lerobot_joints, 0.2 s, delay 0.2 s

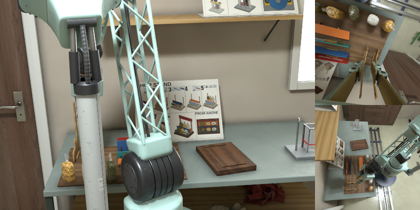R joints 9 8 136 -21 13 -139, 605 -120 196, 38 -14 -91, 49 87 7, 30. Torso joints 16. Base. Camera -755 611 743, 74 -60 -31, -64 -77 -3
{"j1.pos": 9.1, "j2.pos": 8.5, "j3.pos": 135.8, "j4.pos": -21.4, "j5.pos": 12.9, "j6.pos": -138.8, "grip.pos": 17, "t1.pos": 16.3, "forward.pos": 0.0, "left.pos": 0.0, "turn_left.pos": 0.0}

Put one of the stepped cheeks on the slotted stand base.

{"j1.pos": 4.2, "j2.pos": 14.0, "j3.pos": 130.4, "j4.pos": -26.8, "j5.pos": 19.6, "j6.pos": -125.9, "grip.pos": 16, "t1.pos": 16.2, "forward.pos": 0.0, "left.pos": 0.0, "turn_left.pos": 0.0}
